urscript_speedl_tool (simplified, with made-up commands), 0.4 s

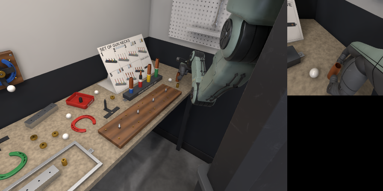R 279 614 1121, -25 97 6, 18 -1 98, 15, tips 22 32 128, 23 79 131, 8 54 75, -14 52 67. Base. Camera 644, 3 57 82, 100 -5 0

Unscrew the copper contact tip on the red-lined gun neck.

speedl(in_tool([0.005, 0.000, -0.021, 0.00, 0.00, 0.00]), a=5)
rq_move(213)
set_thumb([0.000, 0.003, 0.000])
set_index([0.000, 0.001, -0.001])
set_middle([0.000, -0.001, 0.024])
set_ring([0.000, -0.006, 0.023])
set_base([0.000, 0.000, 0.000])
